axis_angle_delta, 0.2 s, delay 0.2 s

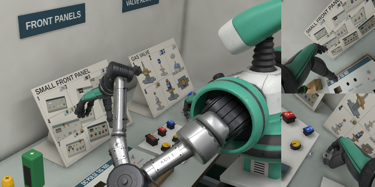R 419 -285 25, 2 1 -100, 99 10 2, 12, tips 15 27 124, 15 64 125, 7 44 67, -10 40 60, -21 40 54. L 469 249 210, 0 0 -100, -100 0 0, 96, tips 15 12 123, 21 -106 124, 4 -106 125, -13 -107 122, -28 -104 102. Base. Camera -283 1006 779, 56 -72 -41, -78 -62 4

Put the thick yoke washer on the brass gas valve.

right position: 0.1 -0.2 1.6; gripper: 0.0; thumb: 0.2 1.4 -0.4; index: 0.3 -1.6 -0.5; middle: 0.0 0.1 -0.4; ring: -0.1 0.2 -0.3; little: 0.0 0.1 -0.2
left position: 0.0 0.0 0.0
base: 0.0 0.0 0.0
